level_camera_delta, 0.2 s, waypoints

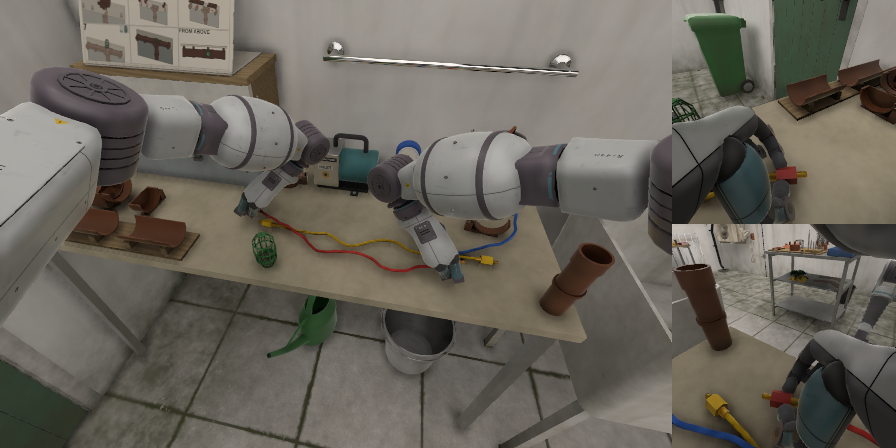R 263 565 454, 50 86 12, 14 6 -99, 4, tips 22 38 133, 27 72 134, 9 54 81. L -233 568 665, -42 86 30, 48 -7 87, 3, tips 21 -39 133, 29 -72 133, 9 -54 82. Base. Head 16 43. Camera 593, 0 69 73, 100 0 0

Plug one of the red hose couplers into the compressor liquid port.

R500486500500499500496t505526486i505477486m500501498 L500485499500500500497t504488494i500510496m500500496 B500500500 E501500
